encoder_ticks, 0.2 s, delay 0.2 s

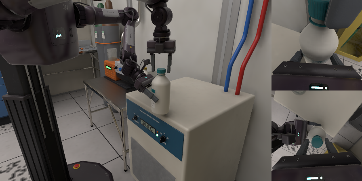R joints 102 -6 -99 63 -83 16 -103, 513 91 1008, 0 5 -100, 99 -14 0, 56. L joints 93 43 -144 117 24 -43 -88, 513 92 882, 77 -36 -53, -42 -91 0, 82. Torso joints 743. Camera 549 -612 1184, -19 91 -36, 98 20 -3
3212,1979,921,2765,1099,2232,879,56,3101,2534,409,3384,2318,1555,1052,82,743

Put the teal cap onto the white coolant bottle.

3239,1944,867,2738,1106,2280,821,56,3101,2534,408,3385,2322,1554,1048,72,744
